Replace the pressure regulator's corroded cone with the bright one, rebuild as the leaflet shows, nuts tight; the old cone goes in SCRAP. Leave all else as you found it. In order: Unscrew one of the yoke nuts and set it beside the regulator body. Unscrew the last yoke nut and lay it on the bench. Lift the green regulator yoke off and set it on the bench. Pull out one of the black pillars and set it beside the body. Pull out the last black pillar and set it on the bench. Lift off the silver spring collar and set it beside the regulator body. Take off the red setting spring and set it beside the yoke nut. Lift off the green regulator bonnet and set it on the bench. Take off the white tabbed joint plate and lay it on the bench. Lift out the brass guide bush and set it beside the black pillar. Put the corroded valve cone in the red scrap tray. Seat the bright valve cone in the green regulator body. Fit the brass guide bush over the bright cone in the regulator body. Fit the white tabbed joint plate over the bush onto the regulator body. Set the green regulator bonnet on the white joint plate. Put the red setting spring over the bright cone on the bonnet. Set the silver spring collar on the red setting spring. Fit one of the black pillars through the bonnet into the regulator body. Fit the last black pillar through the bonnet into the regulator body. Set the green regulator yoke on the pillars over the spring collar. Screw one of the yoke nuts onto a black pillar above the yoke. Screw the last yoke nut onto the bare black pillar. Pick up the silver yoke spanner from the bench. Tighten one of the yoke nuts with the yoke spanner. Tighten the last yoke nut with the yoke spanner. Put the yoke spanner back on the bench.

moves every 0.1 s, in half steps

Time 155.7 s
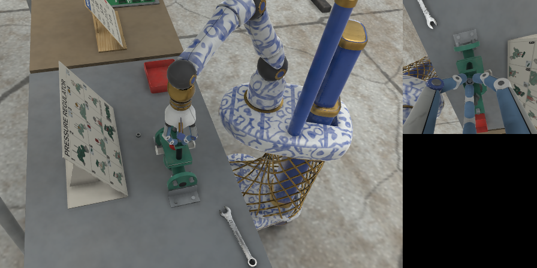C549 R498710427500600500407500537014t500485646i513507646m487507647e546633493

R500500500500388500500
R500500500500388500500i494497498e479506513
R500498500500388500500
R500498500500388500500
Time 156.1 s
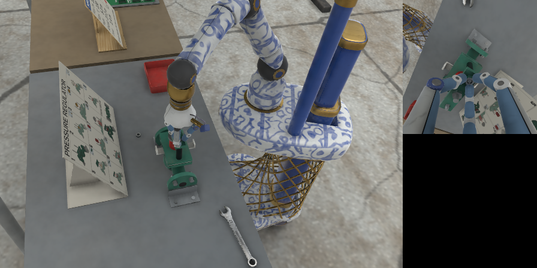C549 R498710427500600500410500456014t500485646i513507647m487507647e542634495

R500500500500388500500
R500500500500388500500
R500500500501388502500
R500500500501388502500e475512515
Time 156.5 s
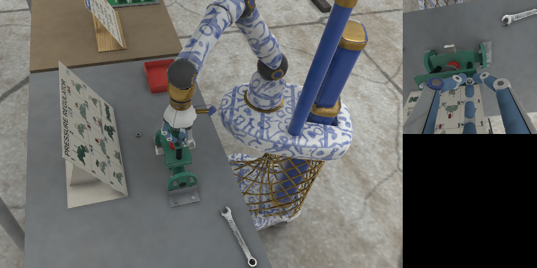C549 R498710427499600500471500404014t500485646i513507647m487507647e539635498

R500500500500388500500i494497497m506496497
R500500500500388500500
R500498500500388500500
R500498500501388502500
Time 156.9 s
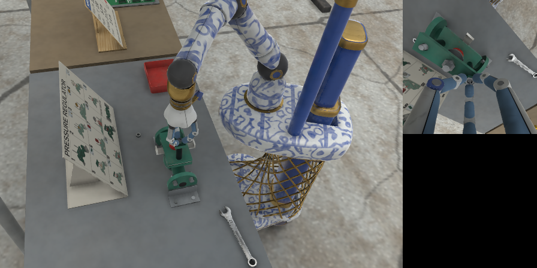C549 R498710427500600500551500414014t500485646i513507647m487506646e533638501

R500500500501388502500
R500500500501388502500
R499500498502388499500e466526511
R499498498500388500500
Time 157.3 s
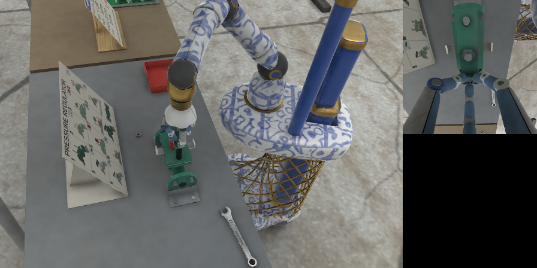C549 R498710427500600500598500479014t500485646i513507647m487506646e528642503

R500498500500388500500
R500498500501388502500
R500500500501394502500i493495496m505498498
R500500500500434500500
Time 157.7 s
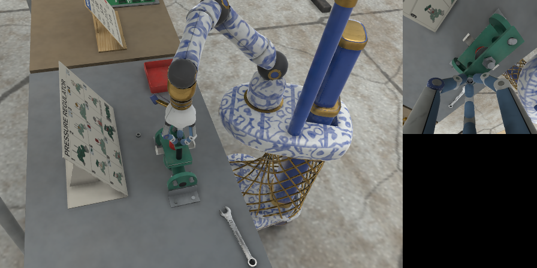C549 R498710427500600500585500553013t500485646i513508647m487506646e522647505

R500500500500476500500
hold
Rt500503499i495495497
Rt500502499i496496498m503499499
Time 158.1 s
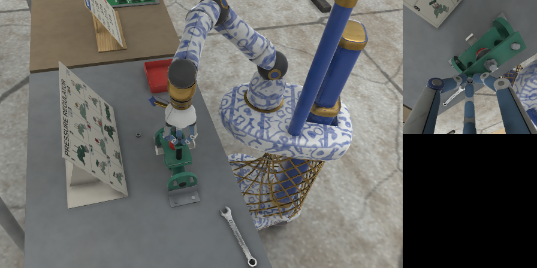C549 R498710427500600500582500557013t500485646i513508647m487506647e521647506

R499498498500504500500t500501500i499499500m501500500
R499498498500514500500t500499500i500501500m499500500
R500498500500552500500i501501500m499500500e508492497
R500498500500590500500t500497500m498501500
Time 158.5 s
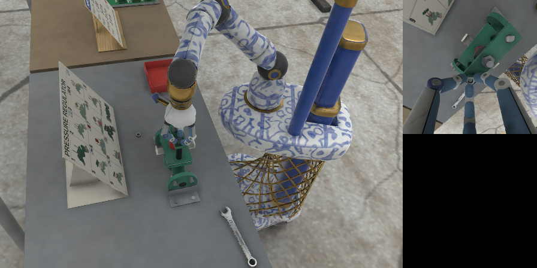C549 R498709427500600500594500533016t500485646i515509647m486507647e522646505

R500500500499608498500t500497500i502501500m498501500
R500500500499612498500m498501500
R500500500500612500500i502501500
R501500502500612500500i501501499
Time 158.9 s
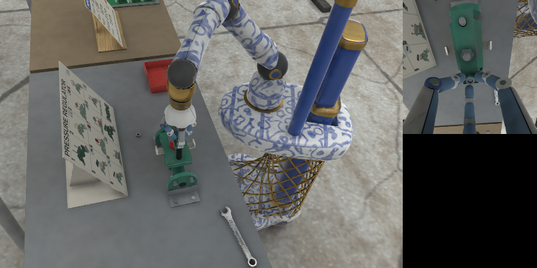C549 R498709427500600500589500454021t500482646i517510647m484508647e528641503

R501500502500612500500t500499500m498502499e524484490
R500500500500612500500m498502500
R500500500499612498500
R500498500497612499500
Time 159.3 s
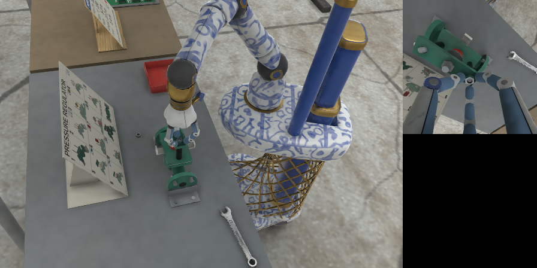C549 R498709427500600500526500403023t500481646i517510646m483510647e534638500

R500498500500612500500t500499501
R500500500500612500500
R500500500500612500500
R501500502500612500500
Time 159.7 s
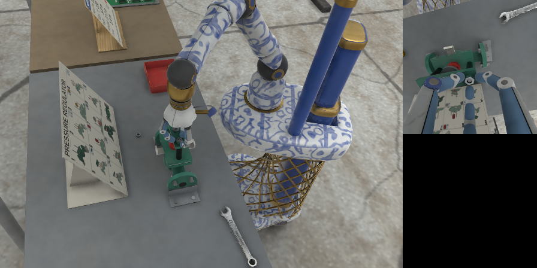C549 R498709427500600500446500416024t500480647i517510646m482510647e539635497

R500500500500612500500e514494491
R500500500500612500500
R501500502499612498500
R500500500498612501500
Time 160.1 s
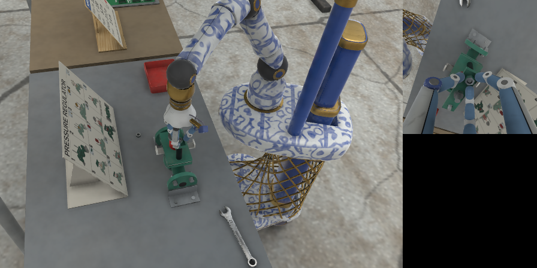C549 R498709427500600500402500482024t500480647i517510646m482510647e542634495

R500498500500612500500
R500498500500612500500
R500500500500612500500
R501500502500612500500
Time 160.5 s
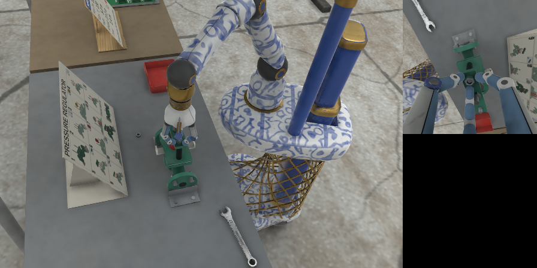C549 R498709427500600500420500561024t500480647i517510646m482510647e546633492

R501500502500612500500
R500500500500612500500
R500500500500612500500
R500500500500604500500
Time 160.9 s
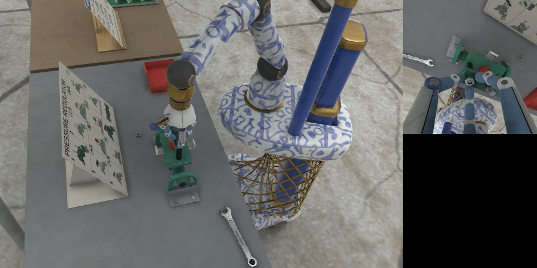C549 R498709427500600500490500600024t500480647i517510646m482510647e549632490

R500498500500566500500
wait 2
R501500502
hold
R500500500
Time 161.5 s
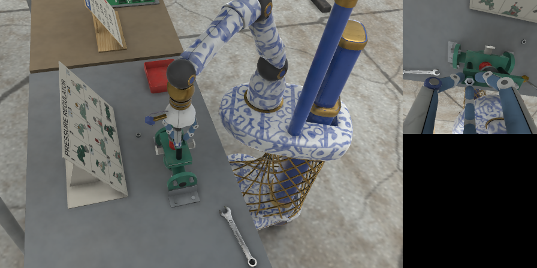C549 R498709427500600500509500600024t500480647i517510646m482510647e550632489

hold
hold
R500500500500496500500t500503500i498499501m503499500
R500500500500486500500t500506500i496498501m505498500
R500500500500450500500i496497500m505497500
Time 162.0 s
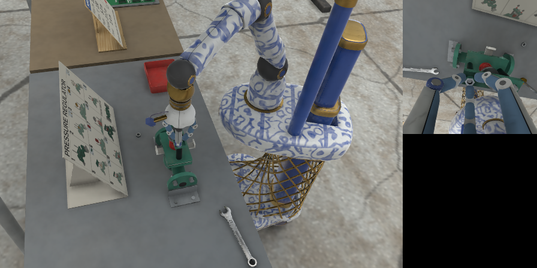C549 R498709427500600500500500600018t500484647i515509647m485509647e550632489

R501500502500412500500t500506500i495496500m505497500e485502513
R499500503500392500500i495496499m501499499
R499500503500388500500t500503498i496498498m505498498
R500500500500388500500t500507496i493497496m508497496
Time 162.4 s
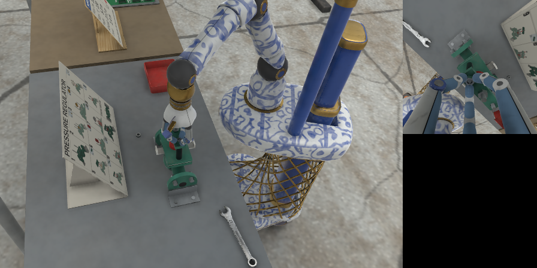C549 R498709427500600500430500571015t500485647i513507647m486507647e547632492

R500500500500388500500
R500498500500388500500t500506497
R501498502500388500500
R498500501500390500500
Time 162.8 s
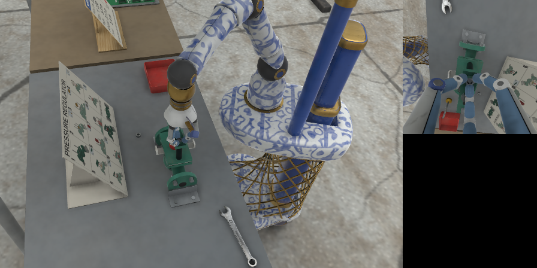C549 R498709427500600500400500497014t500486647i513508647m487507647e544633494

R498500501500390500500
R498498501500388500500
R500498500500388500500e478508516
R500498500500388500500
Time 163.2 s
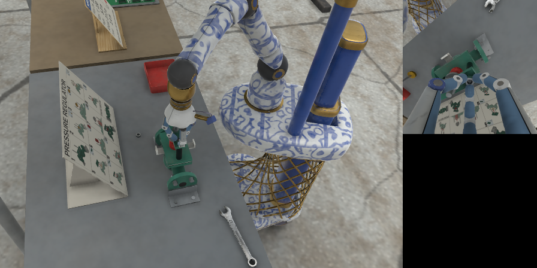C549 R498709427500600500434500425014t500485647i513507647m487507647e541634496

R500500500500388500500
R499498498500388500500
R499498498500388500500
R499500498500388500500
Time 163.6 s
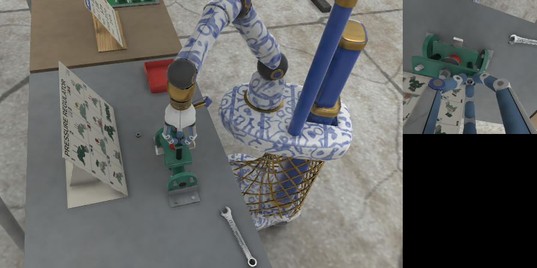C549 R498709427500600500511500401014t500485647i513507647m487507647e536636499

R500500500500390500500
R500498500500390500500e472518516
R499498498501388502500i494496497m506496497
R500498500501388502500
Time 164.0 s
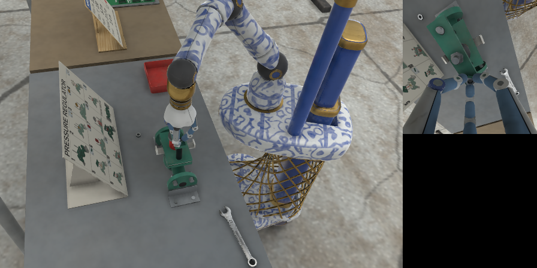C549 R498709427500600500580500440013t500486647i513507647m488508647e531640502

R502500499500388500500
R500500500500388500500
R500500500500396500500
R500498500500434500500
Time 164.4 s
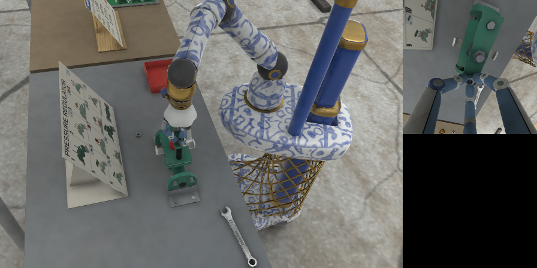C549 R498709427500600500599500512013t500486647i513507647m488508647e526644504

Rm505495497
hold
hold
hold
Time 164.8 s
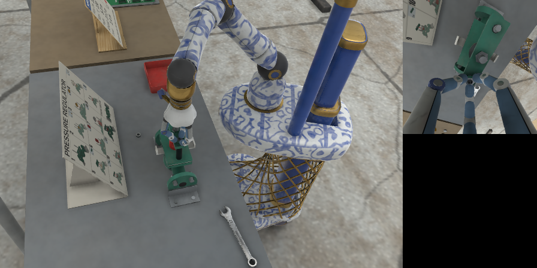C549 R498709427500600500599500516013t500486647i513507647m487507647e525644505

hold
R500490500
R501476502e501498502
R494462513500504500500e505494509
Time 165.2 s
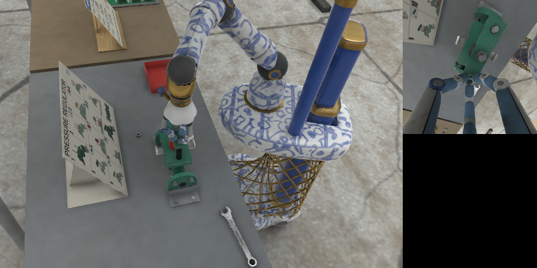C549 R498706428500600500599500516013t500486647i513507647m487507647e525644505

R487456532500508500500e511486520
R475462559500512500500
R464474582500516500500
R458490594500518500500
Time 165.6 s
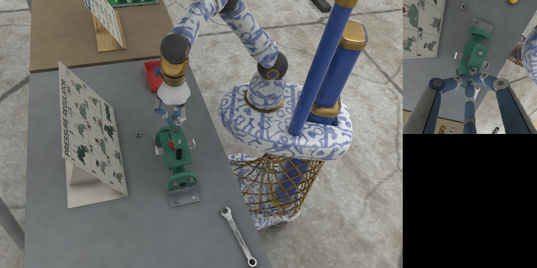C549 R492699441500600499600500506013t500486647i513507647m487507647e528640513

R456502597502518499500
R456514597502516499500
R456522595502516499500
R459532592502518499500
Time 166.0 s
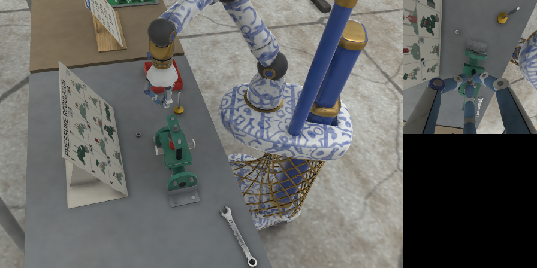C549 R483702462500600499600500493013t500486647i513507647m487507647e532638526

R460540589503518501500e506506551
R461548587501518502500
R464556582500518500500
R466566575500518500500
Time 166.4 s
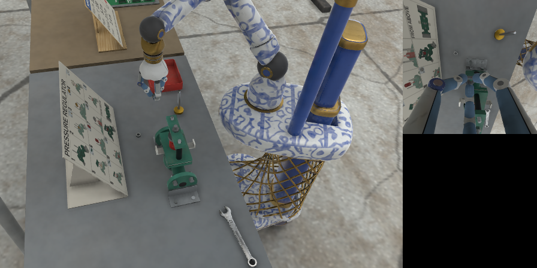C549 R475714480500600500598500480013t500486647i513507647m487507647e532640536

R470572567500518500500
R473580559500518500500i493497496m504495497
R477588552500518500500
R480594540501518502500
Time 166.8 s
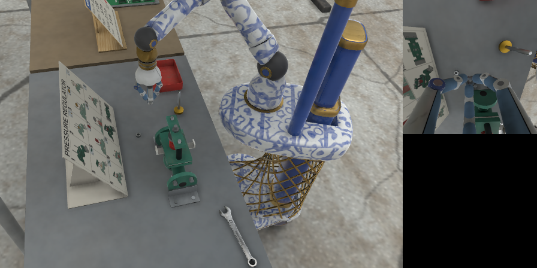C549 R469732492501600500594499467013t500486647i512508646m486506647e529645543

R485596532501516502500
R490598522500516500500e469538515
R494596515500516500500i495496497m506497497e468540511
R496582508501514502500
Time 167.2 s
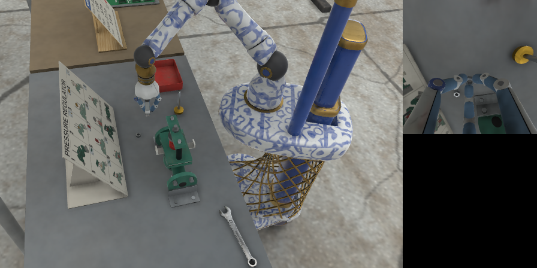C549 R467753497501600500590499456013t500486647i512507646m486506647e523653545

R501562502501508502500
R500540500498504501500
R500524500
R500510500
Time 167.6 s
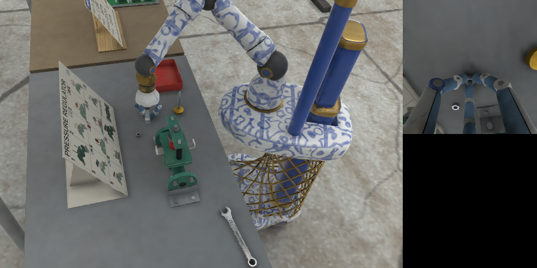C549 R467761497500600499588499453013t500486647i513507646m486506646e519657545

hold
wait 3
R500498500t500503499i497498499m503498499
R500496500t500499500i499500500m501500500
R500488500i501500500m499500500
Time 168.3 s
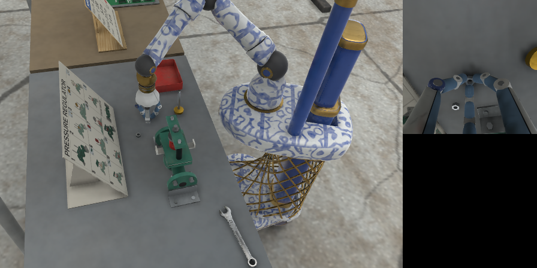C549 R467761497500600499588500453015t500485647i513508647m486507647e519657545

R500476500500502500500t500498500i501501500m498501500
R502454499502512499500t500498500i502501500
R503432497502524499500t500497500i502502500m497502500
R506414492500534500500t500497500i503501500
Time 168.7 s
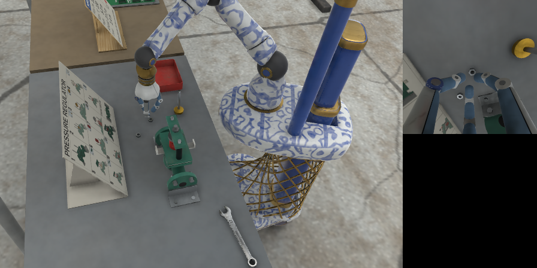C549 R468749497500600500582500443020t500482647i515509647m484508647e523652544

R508404485500538500500i502501500
R511402477500540500500
R516404467499540498500m500501500e535460472
R522408457499542498500e532464468
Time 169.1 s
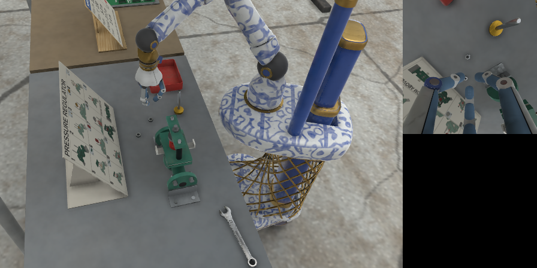C549 R470728491499600500562500421023t500480647i517510647m482509647e532641539

R525414449501542497500
R529422440502540499500
R532430432500540500500
R536438425499542498500
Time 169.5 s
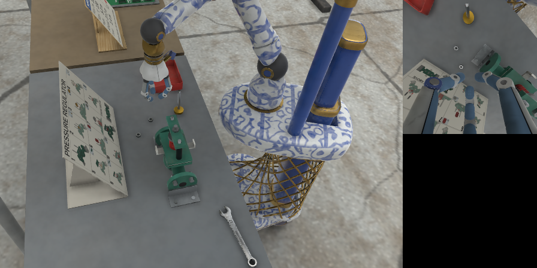C549 R477712477499600500535500406023t500480647i517510647m483510647e539634529

R539446420499542498500
R541456415499540498500
R542464412498540501500
R544474410498542501500
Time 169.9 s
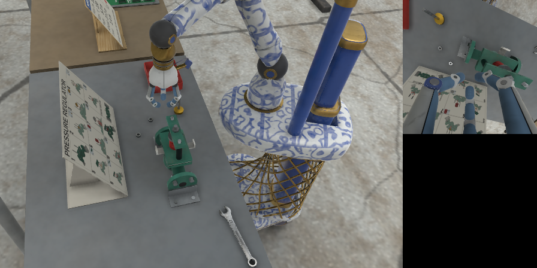C549 R486702459499600500505500400023t500480647i517510647m483510647e542631519

R544482410499542498500
R541494415499538498500
R536506425498534501500
R525520449498524501500
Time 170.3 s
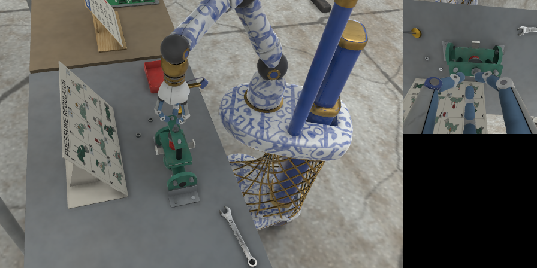C549 R494702441500600500478500402023t500480647i517510647m483510647e541632509

R515532474498512501500
R504530492
R502522499500502500500
R500512500
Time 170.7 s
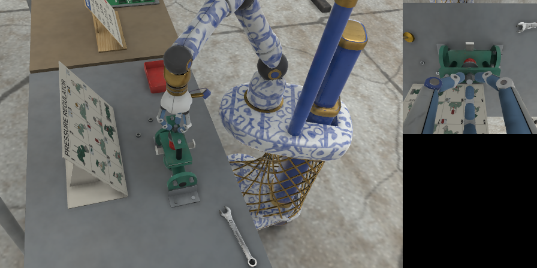C549 R495708439500600500475500403023t500480647i517510647m483510647e540633507

hold
hold
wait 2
Rt500506500i495497500m505497500
hold
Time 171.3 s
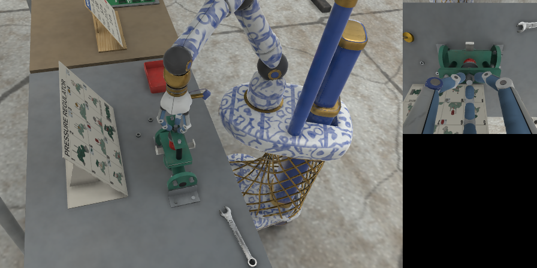C549 R495708439500600500475500403019t500483647i515509647m484509647e540633507

Rt500506500m505497500
Rt500506500i495497500m506497500
Rt500506500i495497500m505497500
Rt500500499i495497499m506497499
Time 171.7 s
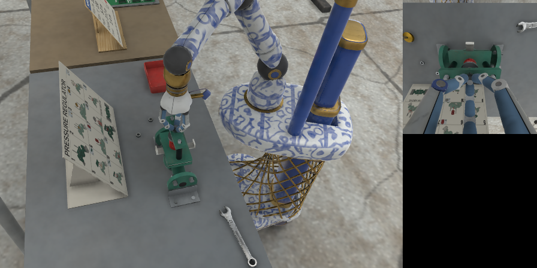C549 R495708439500600500475500403009t500488648i511506648m489506648e540633507

Rt500505497i495497497m506497496
Rt500510494i489494492m512493492
Rt500515493i484491489m516491489
Rt500515492i484491489m516490489
R500492500t500514493
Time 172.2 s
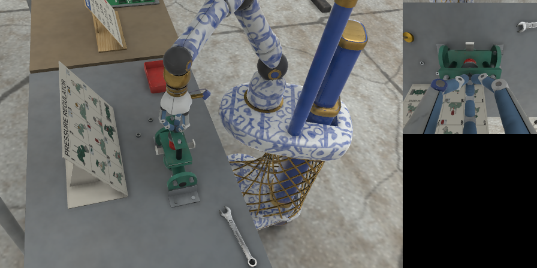C549 R495708439500600500475500403007t500489647i510506646m490506647e540633507

R500482500t500513493e497502505
R502468499
R504454499
R523452492
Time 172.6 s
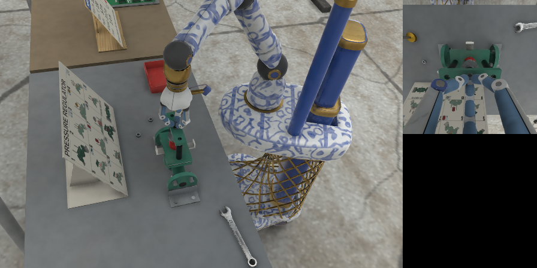C549 R495703439500600500475500403007t500489647i510506646m490506647e540633507

R551468481
R575492471
R588512467
R588530467
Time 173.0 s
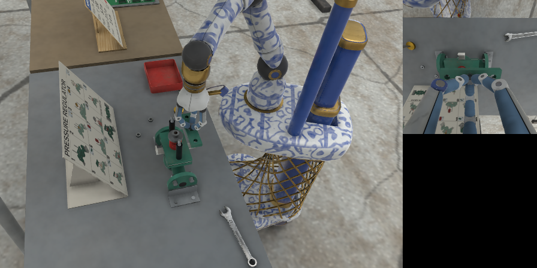C549 R509700433499600500475500403007t500489647i510506646m490505647e547629506

R584546468
R577560470
R570570475
R558578479
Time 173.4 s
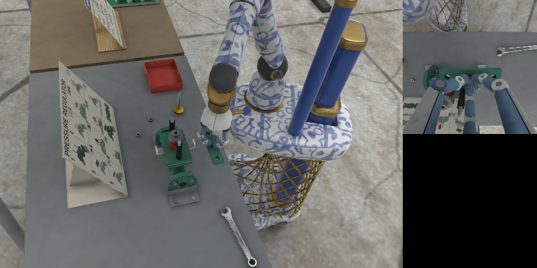C549 R526713427499600501475500403007t500489647i510506646m490505647e550629502

R549584482
R537590486497500499500
R530592490e465524470
R521594493
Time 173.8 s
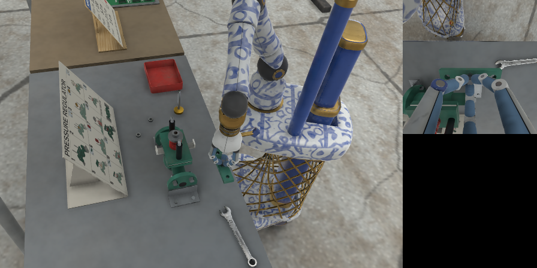C549 R535733423500600500475500403007t500489647i510506646m490505647e544633495

R513594496
R509584497
R506566498
R502544499
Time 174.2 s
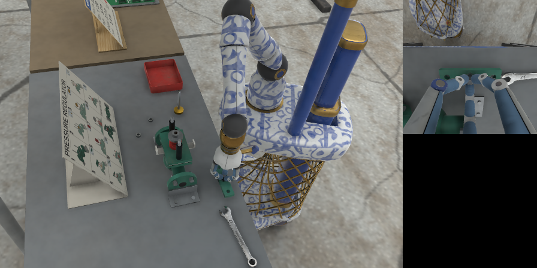C549 R537752422500600500475500403007t500489647i510506646m490505647e538639487

R500526500
R501512502499500498500
R501504502
hold
